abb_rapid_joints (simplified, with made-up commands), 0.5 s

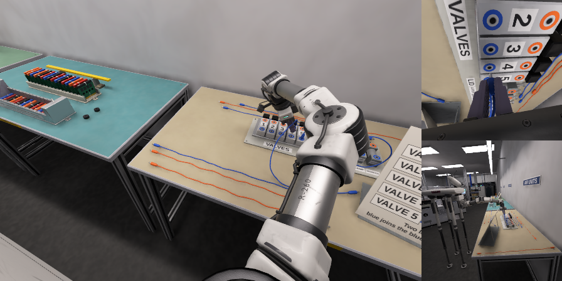R joints 18 106 -121 57 -89 85 -69, 934 -40 94, 14 -51 -85, 96 26 0, 10. Torso joints 656. Base. Camera 246 32 593, 67 29 -69, 39 -92 0
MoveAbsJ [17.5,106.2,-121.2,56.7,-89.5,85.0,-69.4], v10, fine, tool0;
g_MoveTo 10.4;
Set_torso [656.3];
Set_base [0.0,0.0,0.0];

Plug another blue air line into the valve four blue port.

MoveAbsJ [17.4,105.6,-121.5,56.7,-89.8,84.5,-69.0], v20, fine, tool0;
g_MoveTo 0.3;
